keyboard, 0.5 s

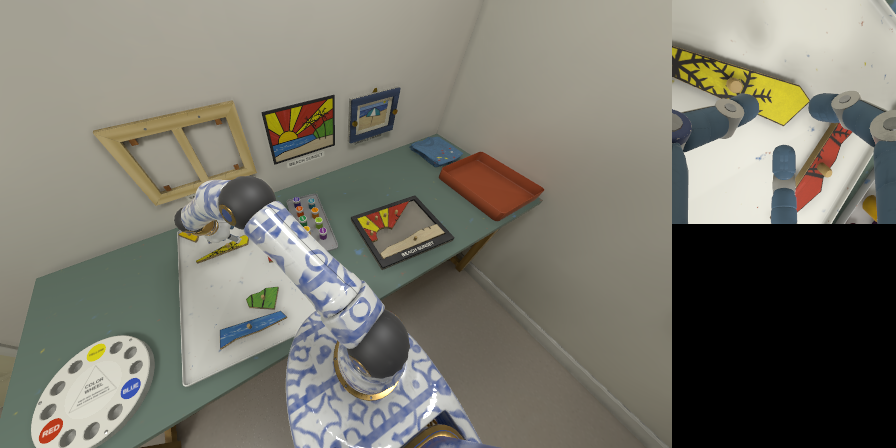R -400 710 526, -2 89 46, 86 -22 45, 40, tips 0 -28 146, 24 14 147, -24 14 147. Base. Head -29 51. Camera 801, 0 78 63, 100 0 0

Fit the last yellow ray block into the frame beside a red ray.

> a25 f29 s6 q1
